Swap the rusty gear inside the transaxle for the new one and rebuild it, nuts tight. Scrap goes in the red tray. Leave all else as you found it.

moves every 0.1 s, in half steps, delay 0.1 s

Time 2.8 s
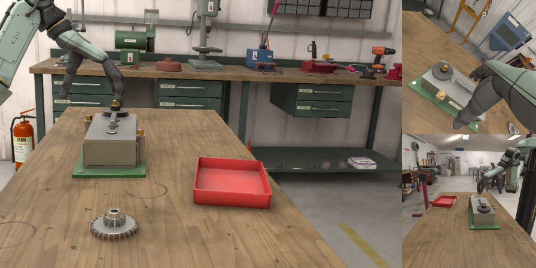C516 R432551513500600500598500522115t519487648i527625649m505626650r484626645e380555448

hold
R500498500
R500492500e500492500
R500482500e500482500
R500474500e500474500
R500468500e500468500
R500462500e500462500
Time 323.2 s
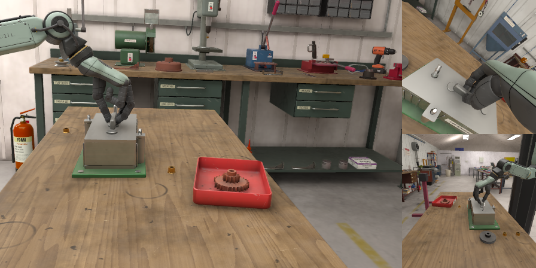C516 R447566516506600500598495518007t520542648i530569650m505568650r487552567e344520459

R500502500t502525490i498486495m501488494
Rt501509497i499495498m501496498
Rt501500500i500501500m500501500
Rt500499500
Ri500501500m499501500
Ri500501500
R498500499t500498500i500503500m499503500
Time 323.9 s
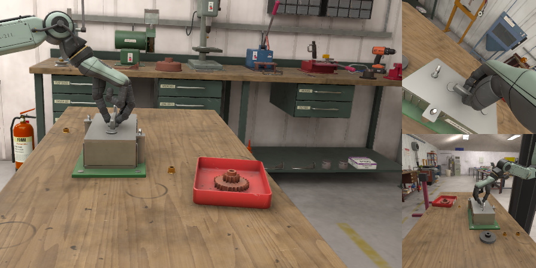C516 R447566516506600500598495518012t520540649i531571650m505570650r487552567e344520459

Rt500494500i500507500m500507500r500498504
R500500500t500491500i500510500m501512500r500497507
Rt500492500m503509500r500497508
Rt500496500r500498507
Rr500499505
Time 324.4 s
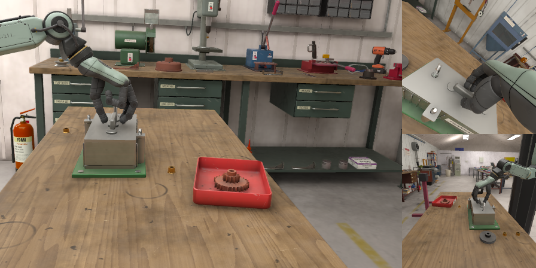C516 R446566516505600500598495518031t520531649i531581650m507582650r487549575e344520459

Rr500500504
hold
R500498500
R500496500
R500494500
R500488500
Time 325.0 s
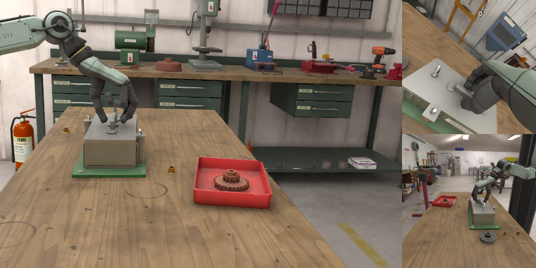C516 R446565516505600500598495518032t520531649i531582650m508582650r487548580e344520459

R500478500
R499460504
R498448515501500502500
R494450545
R489460575499500502500
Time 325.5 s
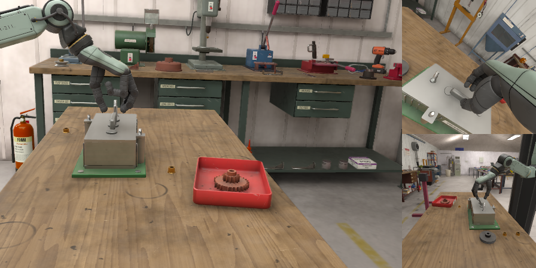C516 R446556519505600500598495518032t520531649i531582650m508582650r487548580e347520461

R486474593
R486486599501500502500
R486494601501500504500
R486498601
R486506599501502502500
